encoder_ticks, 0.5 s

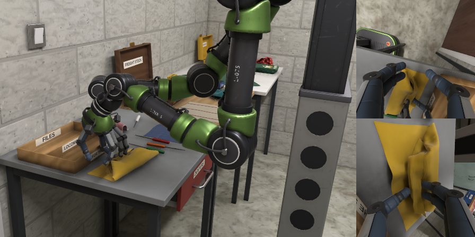R joints -26 28 62 -2 -87 -145, 503 34 833, -59 9 -80, -79 12 60, 22, tips 0 -19 144, 12 20 146, -12 19 146. L joints -6 -7 119 -11 -73 -165, 472 204 897, 0 0 -100, 98 18 0, 40, tips 0 29 146, 12 -28 147, -12 -28 147. Torso joints 663. Base. Camera -102 1063 1381, 34 -88 -33, -93 -37 5
1751,2367,2755,2025,1056,396,22,0,-19,144,12,20,146,-12,19,146,1985,1964,3406,1925,1218,173,40,0,29,146,12,-28,147,-12,-28,147,663,0,0,2048

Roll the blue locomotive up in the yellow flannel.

1731,2308,2898,1965,1053,408,73,0,-51,145,12,41,146,-12,41,146,1984,1964,3406,1925,1217,174,40,0,29,146,12,-28,147,-12,-28,147,663,0,0,2048
